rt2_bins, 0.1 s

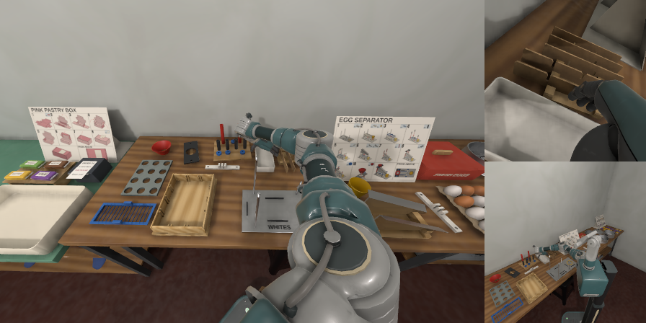R 503 -603 47, 17 -19 -97, -71 -70 1, 96, tips 15 -18 120, 21 112 121, 4 113 122, -13 113 118, -28 110 99. Base. Head -44 45. Camera 112 -63 627, 51 -49 -71, -69 -72 0

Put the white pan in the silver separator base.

0 128 128 125 128 128 128 0 128 128 128 128 128 128 128 128 128 128 128 128 128 128 128 128 128 128 128 128
